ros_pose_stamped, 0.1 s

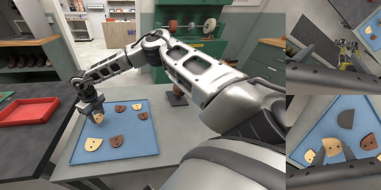R 500 -73 837, 0 0 -100, 46 -89 0, 49. L 313 324 1198, 0 0 -100, 0 -100 0, 110. Base. Head -38 40. Camera 107 -52 1246, 61 -47 -64, -61 -79 0
right_pose: {position: {x: 0.4998, y: -0.0727, z: 0.8372}, orientation: {x: -0.972, y: -0.235, z: -0.001, w: 0.002}}
right_gripper: {position: 0.0489}
left_pose: {position: {x: 0.3130, y: 0.3237, z: 1.1979}, orientation: {x: 1.000, y: 0.000, z: 0.000, w: 0.001}}
left_gripper: {position: 0.1100}
base: {forward: 0.0000, left: 0.0000, turn_left: 0.000}
head: {pan: -0.658, tilt: 0.695}

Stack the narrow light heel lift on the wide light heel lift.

right_pose: {position: {x: 0.4924, y: -0.1150, z: 0.8692}, orientation: {x: -0.966, y: -0.260, z: -0.001, w: 0.002}}
right_gripper: {position: 0.0392}
left_pose: {position: {x: 0.3130, y: 0.3234, z: 1.1983}, orientation: {x: 1.000, y: 0.000, z: 0.000, w: 0.000}}
base: {forward: -0.0002, left: 0.0000, turn_left: 0.000}
head: {pan: -0.657, tilt: 0.694}
